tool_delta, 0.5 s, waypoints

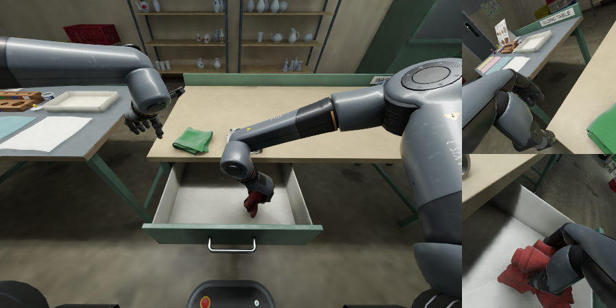R 92 500 297, -13 99 8, 99 13 -7, 15, tips 17 30 124, 25 62 125, 6 61 125, -13 55 121. L -274 321 434, -8 99 15, 85 14 -51, 54, tips 17 -12 123, 27 -82 124, 6 -82 125, -16 -82 121. Base. Head 0 45. Camera 1238, 0 71 71, 100 0 0

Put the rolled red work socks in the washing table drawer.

R501555524499500500485t499504499i500497499m500498499r500500500 L500500500500500500501t500500500i500500500m500500500r500500500 B500500500
